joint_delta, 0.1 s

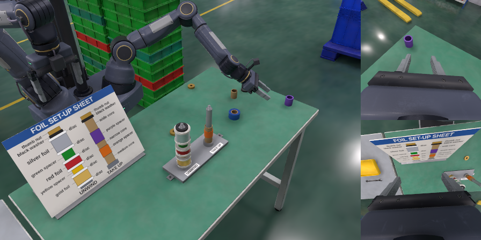R joints 5 2 21 83 -20 100 14, 372 -245 1215, 0 0 -100, 0 100 0, 110. L joints 57 53 43 83 50 -32 89, 631 545 888, 69 41 -60, 51 -86 0, 52. Torso joints 513. Base. Camera 1154 -540 1699, -55 54 -64, 73 68 -4

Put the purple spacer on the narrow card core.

L471543469375555528445500 B500500500
